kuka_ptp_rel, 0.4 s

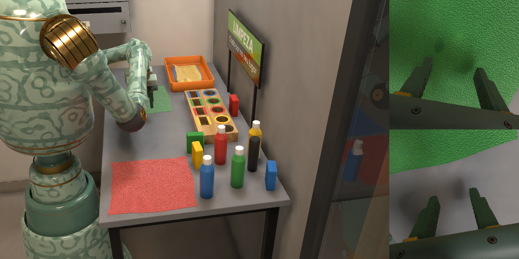R joints 32 -2 -51 98 143 143 116, 380 28 65, 6 6 -100, 90 -43 3, 43. L joints 32 20 -40 101 80 -140 -19, 433 167 39, 5 10 -99, 91 -42 0, 59. Torso joints 347. Base. Camera -217 -1167 763, 49 70 -52, 82 -57 0

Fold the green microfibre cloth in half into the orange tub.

R: PTP_REL {A1 1.63, A2 -7.83, A3 0.73, A4 -11.10, A5 1.14, A6 -6.85, A7 3.20}
L: PTP_REL {A1 0.64, A2 3.90, A3 5.39, A4 -3.53, A5 0.06, A6 5.51, A7 -10.64}
L: GRIP(51.2)
SET_torso({t1 -1.1})
